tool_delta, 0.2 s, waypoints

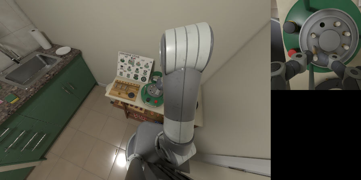R 205 711 452, -10 99 12, 42 -6 91, 6, tips 0 -17 175, 30 95 176, 0 12 177, -30 96 176. Base. Camera 1709, 0 84 54, 100 0 0

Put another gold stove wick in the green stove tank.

R497498522500500500494t500508497i500500500m500487495r500500500 B500500500
